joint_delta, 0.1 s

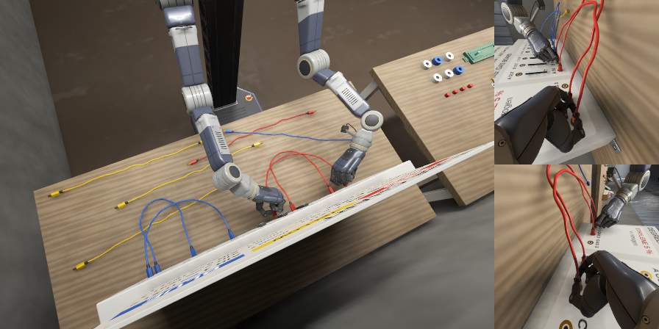R joints 7 48 -7 46 55 -57 -125, 735 -134 71, 76 1 -65, -1 100 1, 3, tips 17 34 106, 18 59 108, 6 46 62, -10 44 56, -22 42 50. L joints 1 49 13 45 43 -62 -131, 737 154 71, 77 0 -64, 0 100 0, 3, tips 18 -35 107, 19 -59 108, 7 -46 62, -10 -43 56, -22 -41 51. Torso joints 573. Base. Camera 742 -316 868, -24 20 -95, 39 92 9

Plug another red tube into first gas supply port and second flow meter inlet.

R500506501490502502496497t501513492i502487492m500500500r500500500l500500500 L502509500486501506495497t501474481i506525481m500500500r500500500l500500500 B500500500
